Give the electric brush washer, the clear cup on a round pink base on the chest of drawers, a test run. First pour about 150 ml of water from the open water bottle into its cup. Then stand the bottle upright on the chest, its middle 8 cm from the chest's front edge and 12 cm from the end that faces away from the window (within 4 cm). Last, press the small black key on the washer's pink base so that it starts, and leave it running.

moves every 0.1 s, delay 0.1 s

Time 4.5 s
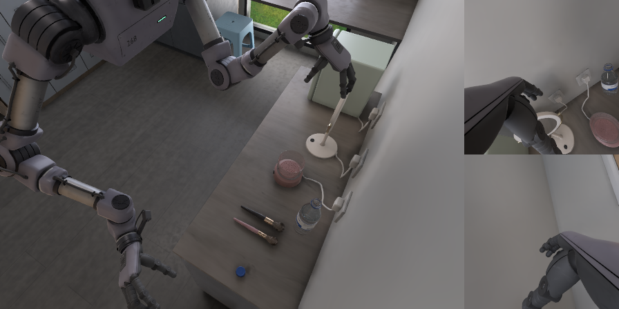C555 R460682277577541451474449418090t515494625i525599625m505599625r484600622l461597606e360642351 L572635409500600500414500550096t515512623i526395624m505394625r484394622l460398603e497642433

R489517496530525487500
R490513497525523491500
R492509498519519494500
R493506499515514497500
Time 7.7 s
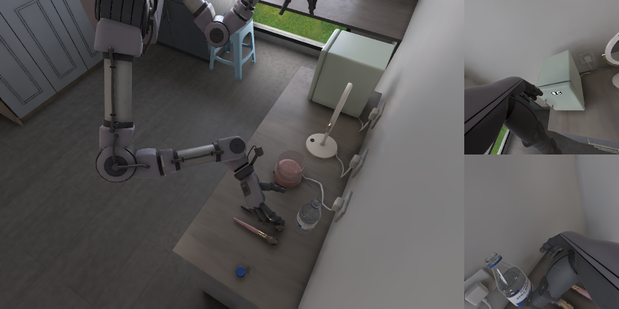C555 R539690338583554485482500402090t515494625i525599625m505599625r484600622l461597606e429642347 L564635516500600500400500494096t515512623i526395624m505394625r484394622l460398603e488642494

R517509499
R528515499
R535519497
R538521496499499500500
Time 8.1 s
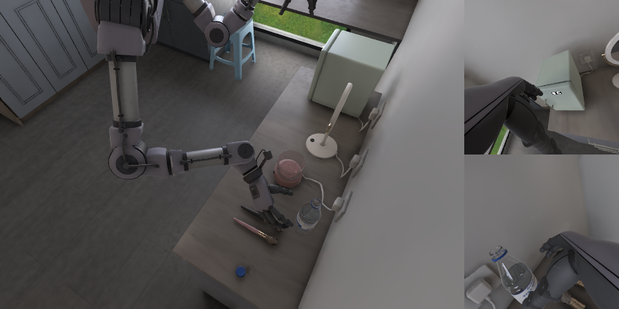C555 R548695337583554485482500402090t515494625i525599625m505599625r484600622l461597606e434647352 L564635516500600500400500494096t515512623i526395624m505394625r484394622l460398603e488642494

R536521496
R532520496
R528518496
R522514496
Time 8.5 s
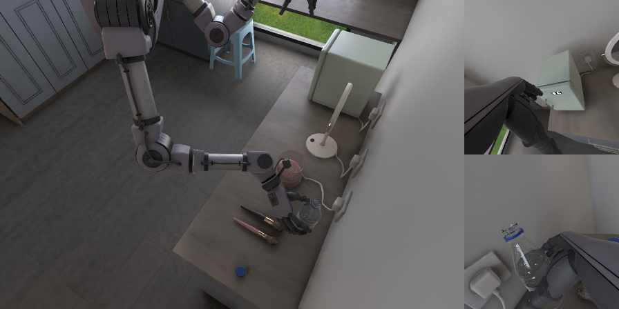C555 R563704335583554486483500401090t515494625i525599625m505599625r484600622l461597606e448653362 L564635516500600500400500494096t515512623i526395624m505394625r484394622l460398603e488642494

R516510497
R508506498
hold
hold
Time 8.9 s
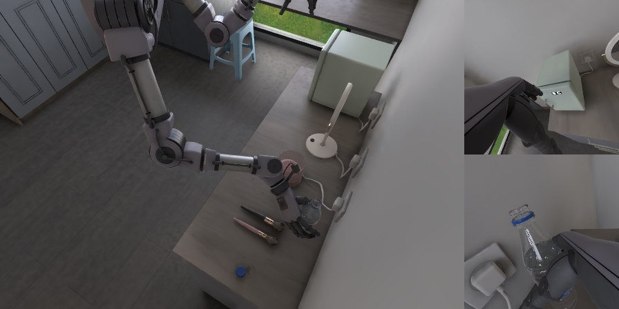C555 R569708334583554486483500401090t515494625i525599625m505599625r484600622l461597606e457654366 L564635516500600500400500494096t515512623i526395624m505394625r484394622l460398603e488642494

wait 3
R500500500t500503500i500496500m500496500r500497500
Rt500504500i499494500m500495500r500495500l500499501
Rt500504500m500495500
Rt500504500i499494500m500495500r500495500l501498501
Rt500504500i499494500m500495500r500495500l501496502
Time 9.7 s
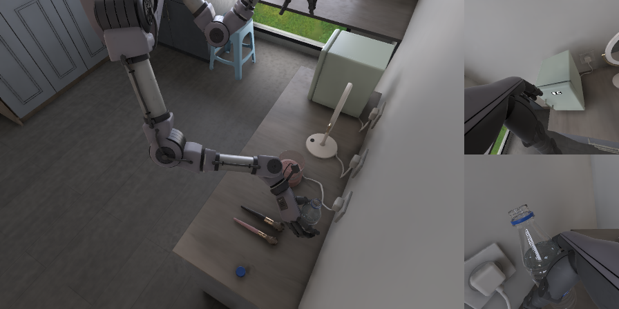C555 R568708334583554485483500401081t515498625i525594625m505595625r485596622l462596606e456654366 L564635516500600500400500494096t515512623i526395624m505394625r484394622l460398603e488642494

Rt500504500i499494500m500495500r500495500l501495502
Rt500503500i499494500m500495500r500495500
Rt500503500i499494500m500495500r500495500l501496501
Rt500503500i499495500m500495500r500495500l501496501
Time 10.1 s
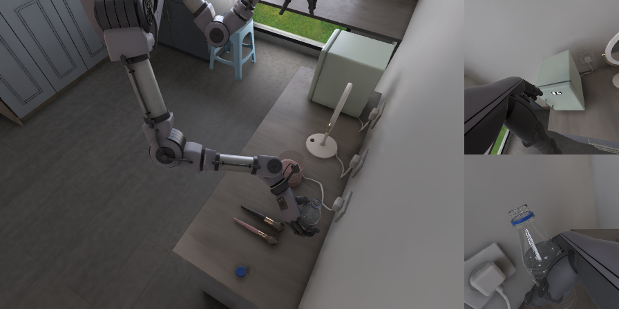C555 R569708334583554485483500401070t515503625i524586625m505589625r485590622l463591608e457654366 L564635516500600500400500494096t515512623i526395624m505394625r484394622l460398603e488642494

Rt500503500i500495500m500495500r500495500l501496501
Rt499503500i500495500m500495500r500495500l501494500
Rt499503500i500495500m500495500r500495500l501495500
Rt500503500i500495500m500495500r500499500l501496500
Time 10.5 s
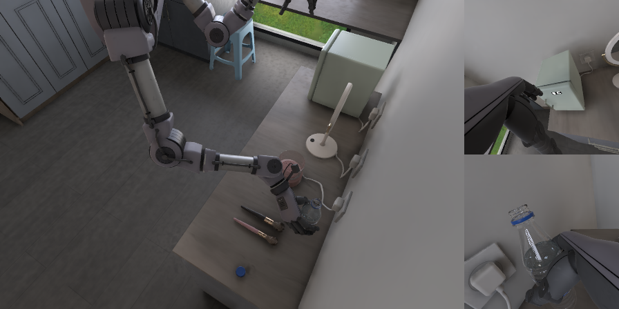C555 R568708334583554486483500401060t515506625i523580625m505583625r486584622l464585610e457654366 L564635516500600500400500494096t515512623i526395624m505394625r484394622l460398603e488642494

Rt500503500i500495500m500495500r500501500l501496500
Rt500504500i500495500m500495500r500501500l501495500
Rt500504500i500495500m500495500
Rt500504500i500495500m500501500l501496500
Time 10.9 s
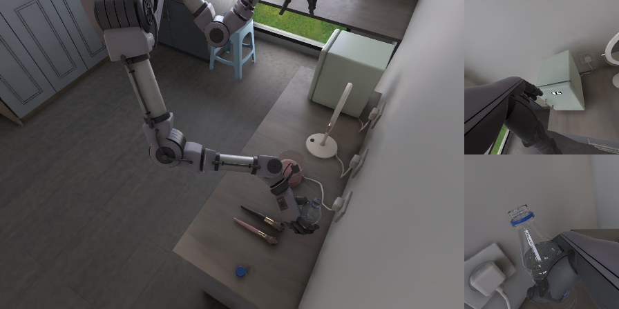C555 R568708334583554485483500401051t515510625i523574625m505577625r486583622l465579609e456654366 L564635516500600500400500494096t515512623i526395624m505394625r484394622l460398603e488642494

Rt500500499i500495500m500501500l501495500
Rt500505500i500499500m500498500r500499500l499500500
Rt501515499i500495499m500494499r500498500l500499500
Rt502526496i499491497m500492498r500497500
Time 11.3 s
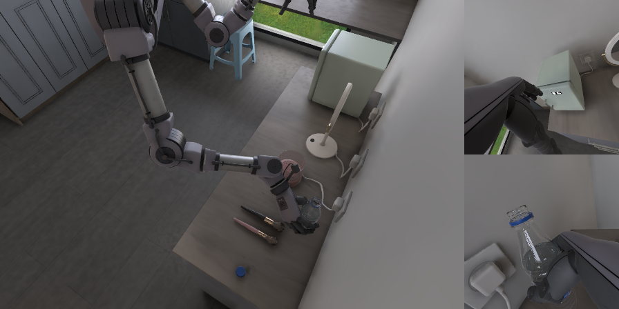C555 R569708334583554485483500401047t515511624i522569625m505576626r486583622l466576609e457654366 L564635516500600500400500494096t515512623i526395624m505394625r484394622l460398603e488642494

Rt502526495i499488497m500493498r500496500
Rt501524495i499486497m500490498l500498500
Rm500489498r500496499l500497500
Rl500497500
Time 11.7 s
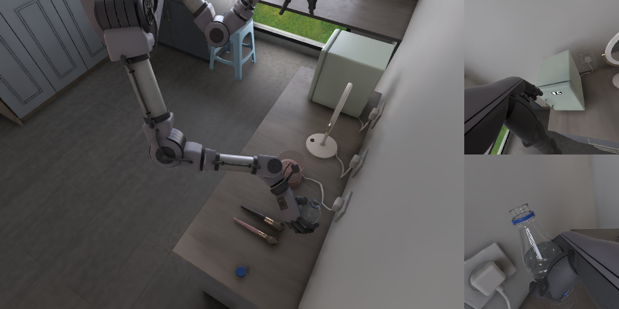C555 R569708334583554485483500401037t515518624i522568625m505574625r486580622l466576609e457654366 L564635516500600500400500494096t515512623i526395624m505394625r484394622l460398603e488642494

Rt501518497i499490498m500492498r500497500l500497500
Rt501514498i500493498m500494498r500498500l500497500
Rr500499500l500497500
Rr500498500l499498500
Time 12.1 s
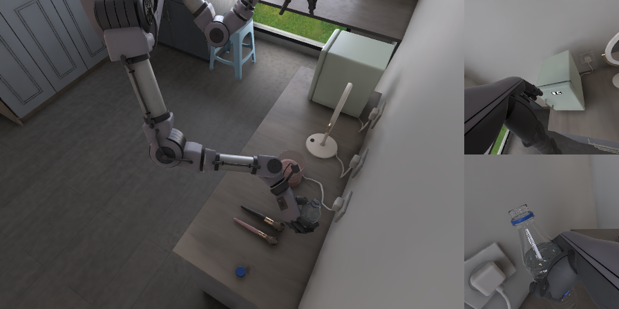C555 R569708334583554485483500401036t515518624i522566625m505572625r486578622l466575609e457654366 L564635516500600500400500494096t515512623i526395624m505394625r484394622l460398603e488642494

R500500499l499498500
hold
Rl499498500
Rt500515498l499498500
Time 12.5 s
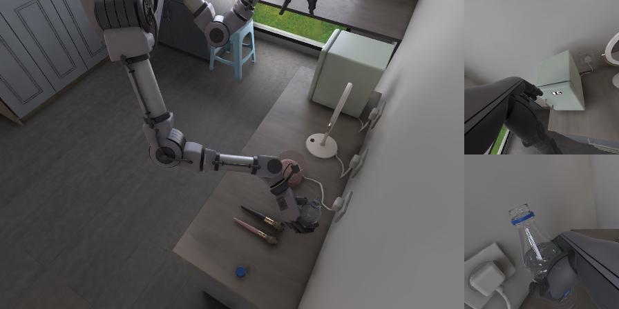C555 R568708334583554485483500401037t515517624i522566624m505572625r486578622l466575609e456654366 L564635516500600500400500494096t515512623i526395624m505394625r484394622l460398603e488642494

Rl499498500
R500498500i500493499l499498500
R498489501l499498500
R496479502t501516497l499498500
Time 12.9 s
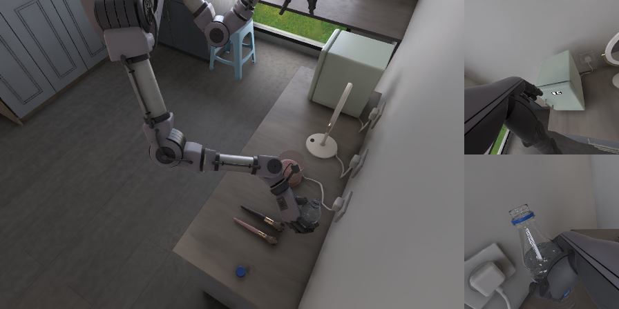C555 R568708334583554485483500401037t515517624i522566625m505572625r486578622l466575609e456654366 L564635516500600500400500494096t515512623i526395624m505394625r484394622l460398603e488643494

R496474502t501519497i500491498m500493498l499498500
R496476503t502522496i499490497l499497500
R497484502t502523496i499489497m500492498r500497500l498497500
Rl498497500
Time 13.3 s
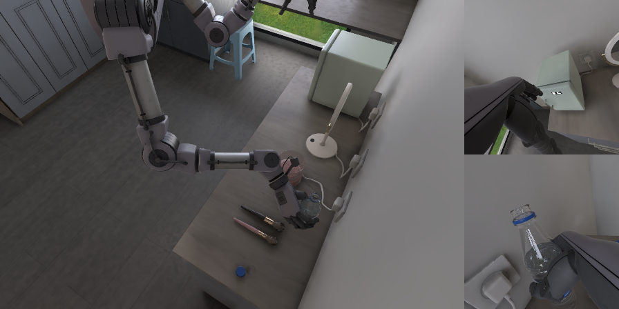C555 R566698335583554485483500401036t515518624i522566625m505572625r486578622l466575609e452653361 L564635516500600500400500494096t515512623i526395624m505394625r484394622l460398603e488642494

Rm500492497l498497500
R501499500r500497499l498497500
Rl498497500
Rl498497500
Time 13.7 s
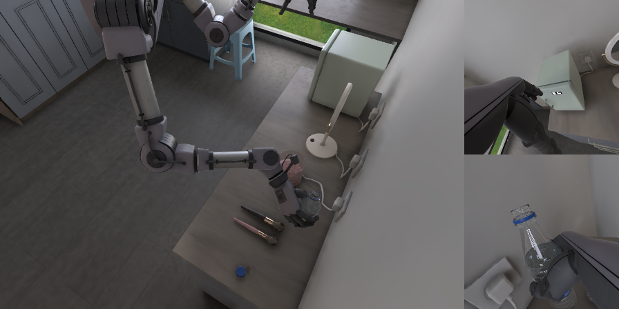C555 R566697335583554485483500401035t515518624i522566625m505572625r487577622l466574609e452652361 L564635516500600500400500494096t515512623i526395624m505394625r484394622l460398603e488642494

R497499502499500502500l498497500
R492498507497499504500l498497500
R484498515494498506500l498497500
R477498523490497509500l497497500
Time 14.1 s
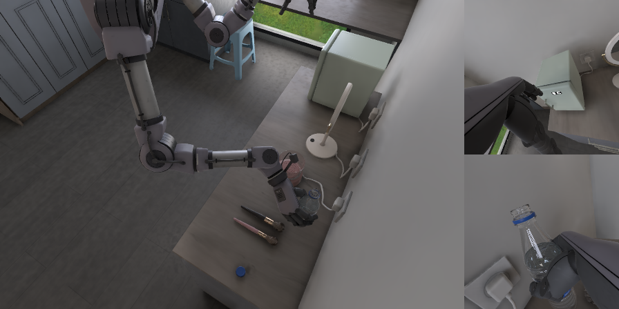C555 R565697337582556485484497401035t515518624i522566625m505572625r487577621l466574609e450653361 L564635516500600500400500494096t515512623i526395624m505394625r484394622l460398603e488642494

R471499529488496511500l497497500
R470498531487495511500l497497500
R470498530487495511500l497497500
R471499530486496512500i500490498l497497500
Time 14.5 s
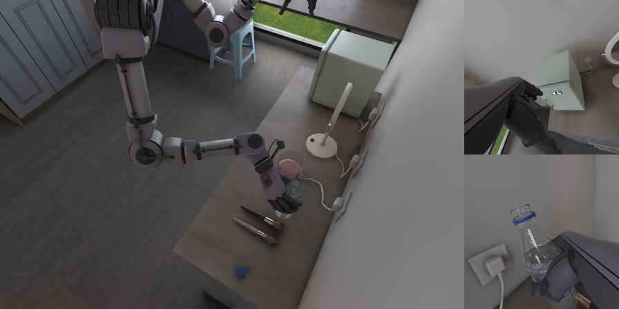C555 R553697348574564479491479403035t515518624i522566625m505572625r487577621l466574609e440657368 L564635516500600500400500494096t515512623i526395624m505394625r484394622l460398603e488642494

R476500526486497512500l497497500
R484501520486498512500l497497500
R491503513485498512500l497497500
R497505508485499512500l497497500
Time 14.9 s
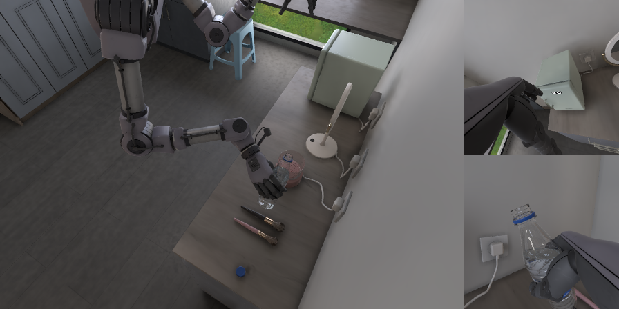C555 R542697358563571469501459409036t515518624i522566625m505572625r487577621l466574609e431661381 L564635516500600500400500494096t515512623i526395624m505394625r484394622l460398603e488642494

R500506504486500511500l496497500
R502506502485500511500l496497500
R501508501485500511500l496497500
R500509501486500511500l496497500
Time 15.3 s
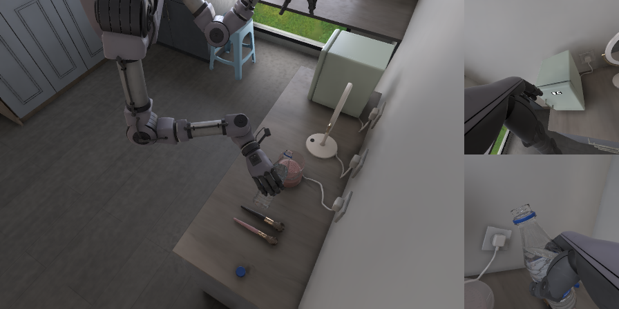C555 R541700360551572453511440421036t515518624i522566625m505571625r487577621l466574609e432663392 L564635516500600500400500494096t515512623i526395624m505394625r484394622l460398603e488642494

R500509501486500511500i500490497l496497500
R500509500486500511500i500490497l496497500
R500508500488500509500l496498500
R500506499492500507500l496498500
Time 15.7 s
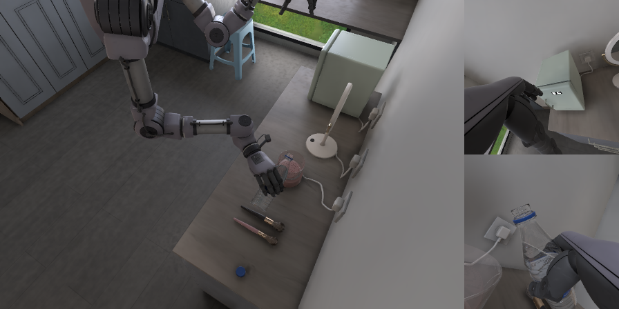C555 R540704360540568438522427435035t516518624i522566625m505571625r487577621l466573609e436664399 L564635516500600500400500494096t515512623i526395624m505394625r484394622l460398603e488642494

R500503499496500504500i500491498l496498500
Ri500491498l495498500
Ri500491498l495498500
Rl495498500
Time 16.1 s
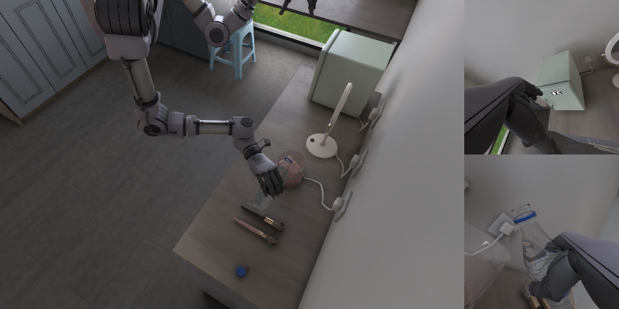C555 R540706359536565433526424441036t516518624i522566625m505571625r487577621l466574609e438664401 L564635516500600500400500494096t515512623i526395624m505394625r484394622l460398603e488642494

Rl495497500
R499499500498500502500l495497500
R498499500495500504500l495497500
R498498500492500506500t500522496l495498500
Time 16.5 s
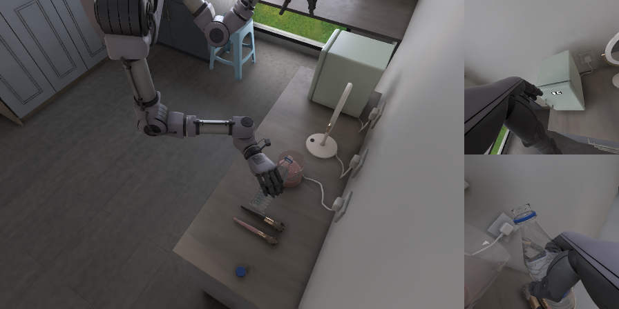C555 R540706359536564432527424441036t516518624i522566625m505571625r487577621l466573609e438664401 L564635516500600500400500494096t515512623i526395624m505394625r484394622l460398603e488642494

R498495499489500508500t501525494i499487497m500491498r500497500l500498500
R498493499488500509500
R498493499490500508500
R498494500492501506500
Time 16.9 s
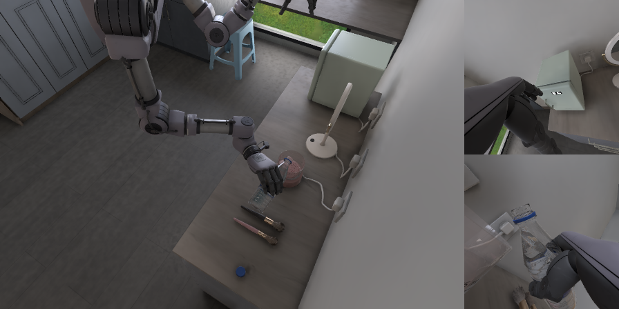C555 R539704359529557423535419453035t516518624i522565625m505571625r487576622l466573609e438664403 L564635516500600500400500494096t515512623i526395624m505394625r484394622l460398603e488642494

R499495500495501504500
R500496500497500503500
R500496499498500502500
R500497499498500502500
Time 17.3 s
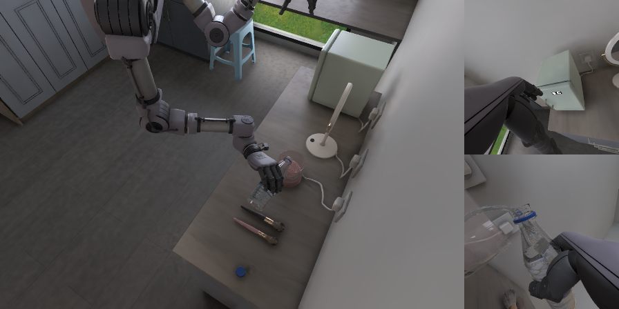C555 R538702358525552419540418460035t516518624i522565625m505571625r487576622l467573609e439664404 L564635516500600500400500494096t515512623i526395624m505394625r484394622l460398603e488642494

hold
R500498500499500501500
R500498500
R500498500499500501500
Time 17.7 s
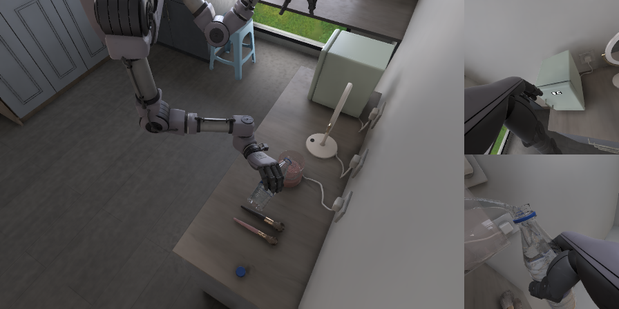C555 R538701358524551417542418461035t516518624i522565625m505571625r487576622l467573609e439664404 L564635516500600500400500494096t515512623i526395624m505394625r484394622l460398603e488642494

R500498500
R500498500499500501500
R500498500499500501500
R501498500499500501500
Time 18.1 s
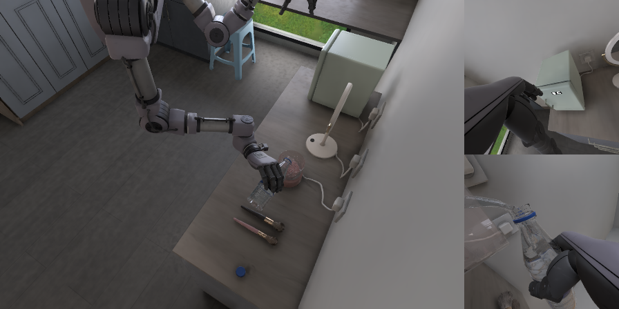C555 R538701358524550417542418463035t516518624i522565625m505571625r487576622l467573609e438664405 L564635516500600500400500494096t515512623i526395624m505394625r484394622l460398603e488642494

R501498500499500501500
R500498500499500501500
R500498500
R500498500499500501500
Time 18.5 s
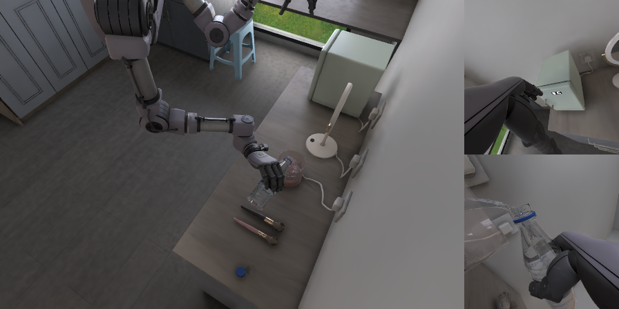C555 R538700358523549416543417464035t516518624i522565625m505571625r487576622l467573609e438664405 L564635516500600500400500494096t515512623i526395624m505394625r484394622l460398603e488642494

R500498500
R500498501499500501500
R500498501499500501500
R500498500499500501500
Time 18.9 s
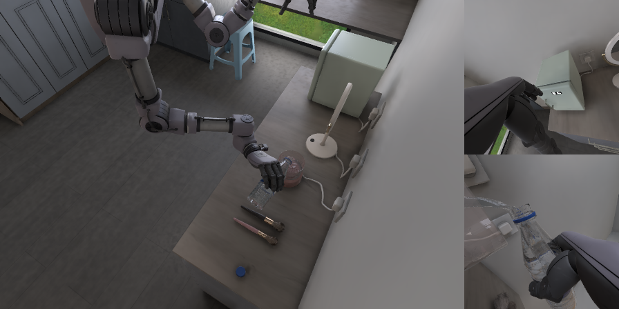C555 R538699358523548415544417465035t516518624i522565625m505571625r487576622l467573609e438664405 L564635516500600500400500494096t515512623i526395624m505394625r484394622l460398603e488642494

R500498500499500501500
R500498500499500501500
R501498500499500501500
R501498500499500501500
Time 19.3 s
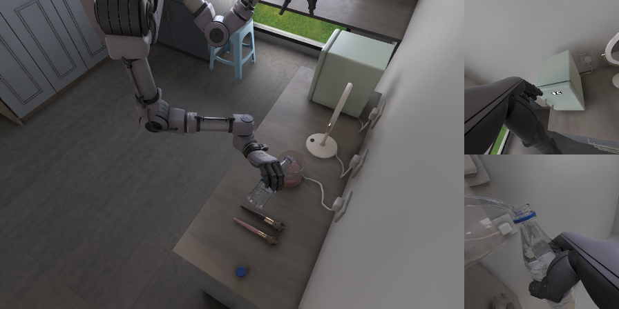C555 R538699358522547415545417466035t516518624i522565625m505571625r487576622l467573609e438664405 L564635516500600500400500494096t515512623i526395624m505394625r484394622l460398603e488642494

R500498500499500501500
R500500500501500500500
R500505500504500497500
R500508500508500494500
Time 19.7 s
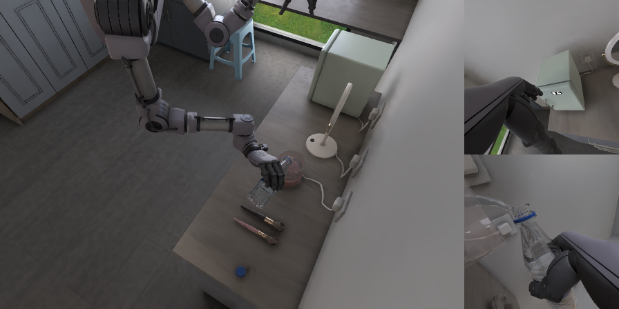C555 R538699358522547414546418467035t516518624i522565625m505571625r487576622l467573609e438664405 L564635516500600500400500494096t515512623i526395624m505394625r484394622l460398603e488642494

R500510500511500492500
R501511501512500491500
R502509502512500491500
R502507502513500491500
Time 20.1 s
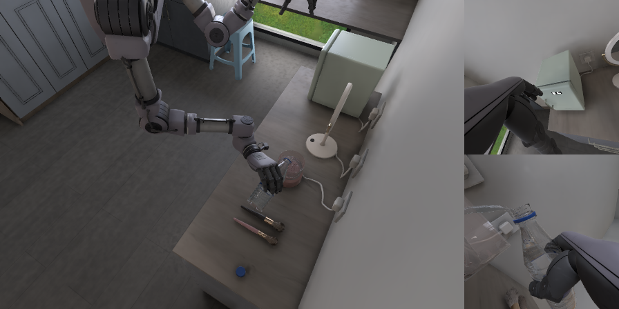C555 R538703359527556422537419455035t516518624i522565625m505571625r487576622l467573609e438664404 L564635516500600500400500494096t515512623i526395624m505394625r484394622l460398603e488642494

R502504503513500491500
R502501503510500493500
hold
hold
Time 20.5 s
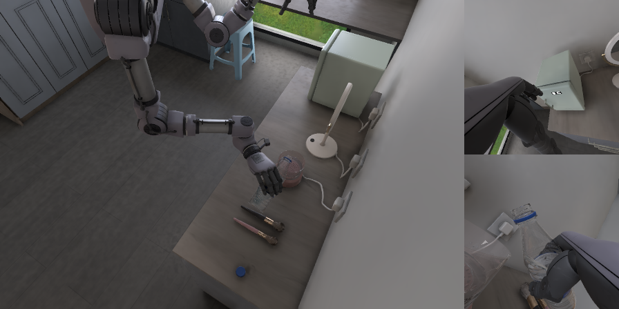C555 R539706360535565432526424441035t516518624i522565625m505571625r487576622l467573609e437664402 L564635516500600500400500494096t515512623i526395624m505394625r484394622l460398603e488642494

hold
hold
hold
hold
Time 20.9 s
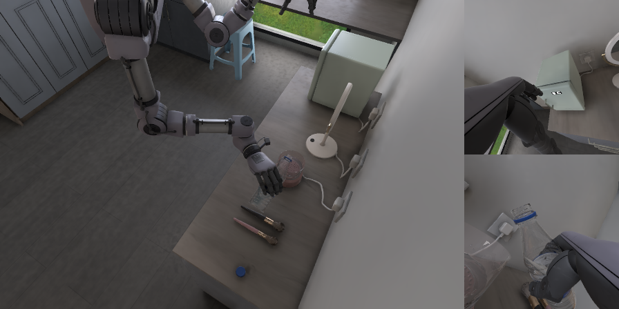C555 R539706360536565433526424440035t516518624i522565625m505571625r487576622l467573609e437664402 L564635516500600500400500494096t515512623i526395624m505394625r484394622l460398603e488642494

hold
hold
hold
hold
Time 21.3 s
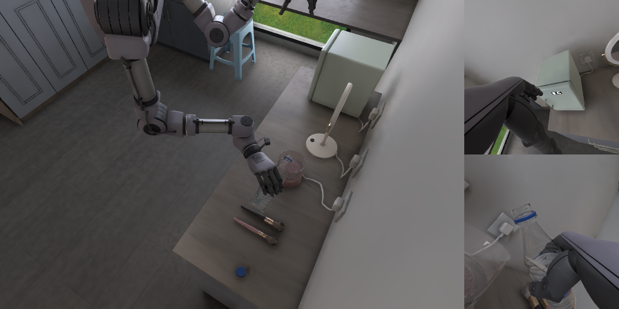C555 R539706360535565433526424440035t516518624i522565625m505571625r487576622l467573609e437664402 L564635516500600500400500494096t515512623i526395624m505394625r484394622l460398603e488642494

hold
hold
hold
hold
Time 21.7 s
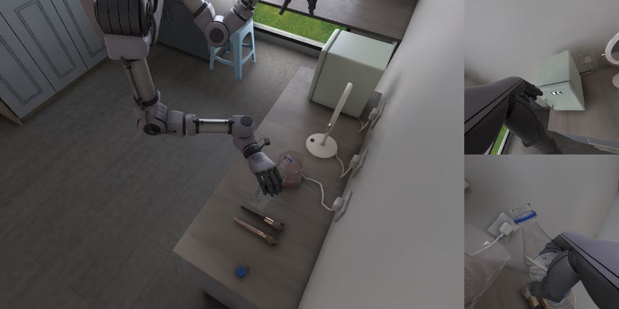C555 R539706360535565433526424440035t516518624i522565625m505571625r487576622l467573609e437664402 L564635516500600500400500494096t515512623i526395624m505394625r484394622l460398603e488642494

hold
hold
hold
hold
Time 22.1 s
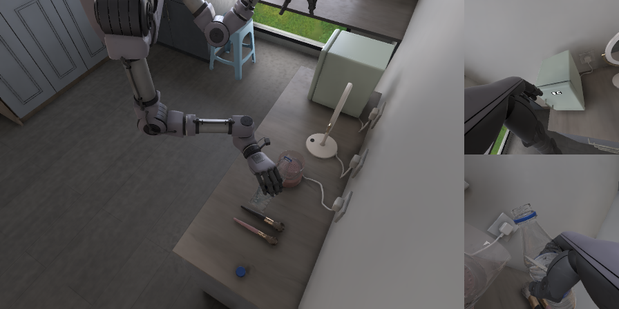C555 R539706360535565433526424440035t516518624i522565625m505571625r487576622l467573609e437664402 L564635516500600500400500494096t515512623i526395624m505394625r484394622l460398603e488642494

hold
hold
hold
hold
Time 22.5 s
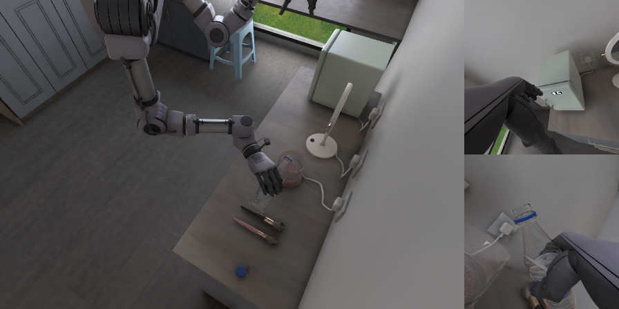C555 R539706360535565433526424440035t516518624i522565625m505571625r487576622l467573609e437664402 L564635516500600500400500494096t515512623i526395624m505394625r484394622l460398603e488642494

hold
hold
hold
hold
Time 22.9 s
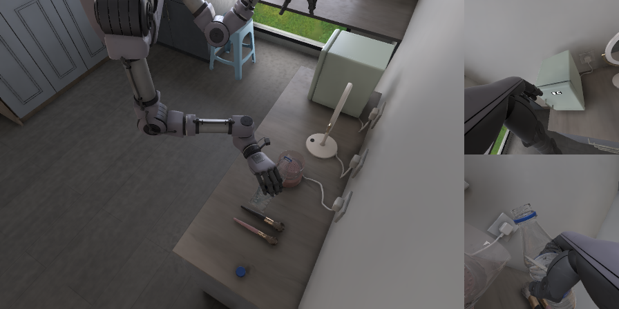C555 R539706360535565433526424440035t516518624i522565625m505571625r487576622l467573609e437664402 L564635516500600500400500494096t515512623i526395624m505394625r484394622l460398603e488642494

hold
hold
hold
hold
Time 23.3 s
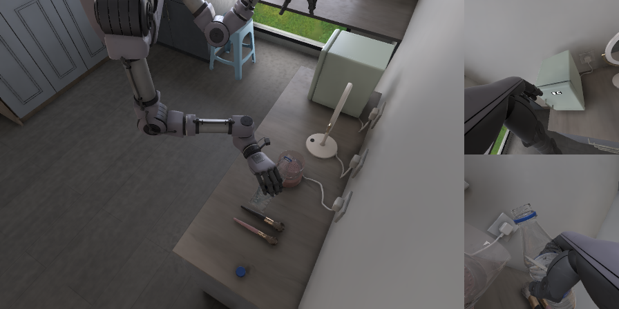C555 R539706360535565433526424440035t516518624i522565625m505571625r487576622l467573609e437664402 L564635516500600500400500494096t515512623i526395624m505394625r484394622l460398603e488642494

hold
hold
hold
hold
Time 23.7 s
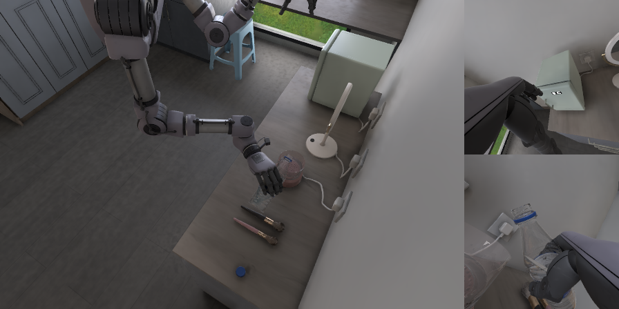C555 R539706360535565433526424440035t516518624i522565625m505571625r487576622l467573609e437664402 L564635516500600500400500494096t515512623i526395624m505394625r484394622l460398603e488642494

hold
hold
hold
hold
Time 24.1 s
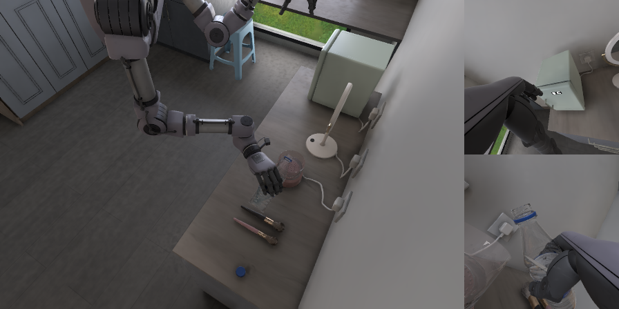C555 R539706360535565433526424440035t516518624i522565625m505571625r487576622l467573609e437664402 L564635516500600500400500494096t515512623i526395624m505394625r484394622l460398603e488642494

hold
hold
hold
hold
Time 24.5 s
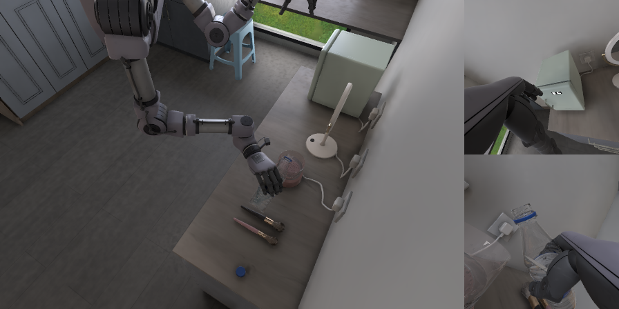C555 R539706360535565433526424440035t516518624i522565625m505571625r487576622l467573609e437664402 L564635516500600500400500494096t515512623i526395624m505394625r484394622l460398603e488642494

hold
hold
hold
hold
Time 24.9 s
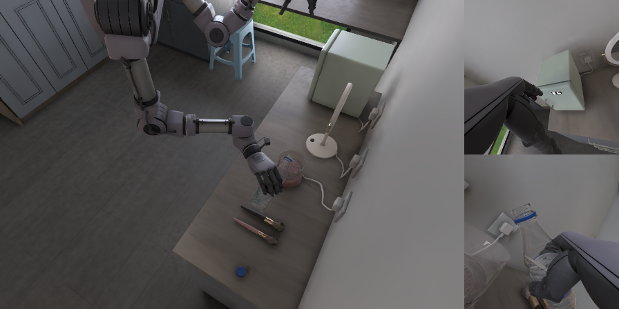C555 R539706360535565433526424440035t516518624i522565625m505571625r487576622l467573609e437664402 L564635516500600500400500494096t515512623i526395624m505394625r484394622l460398603e488642494

hold
hold
hold
hold
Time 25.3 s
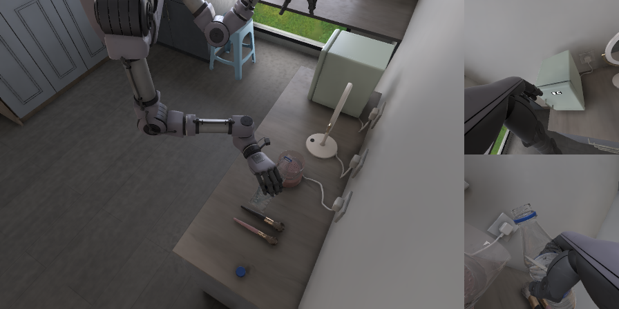C555 R539706360535565433526424440035t516518624i522565625m505571625r487576622l467573609e437664402 L564635516500600500400500494096t515512623i526395624m505394625r484394622l460398603e488642494

hold
hold
hold
hold
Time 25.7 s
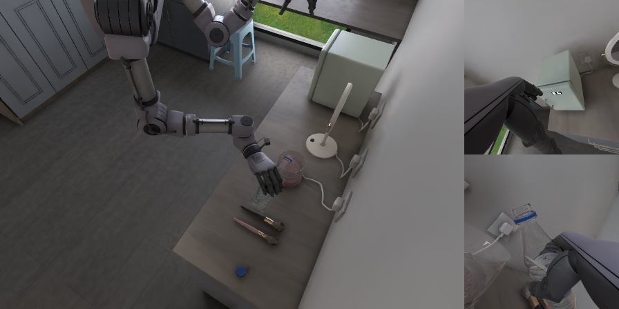C555 R539706360535565433526424440035t516518624i522565625m505571625r487576622l467573609e437664402 L564635516500600500400500494096t515512623i526395624m505394625r484394622l460398603e488642494

hold
hold
hold
hold
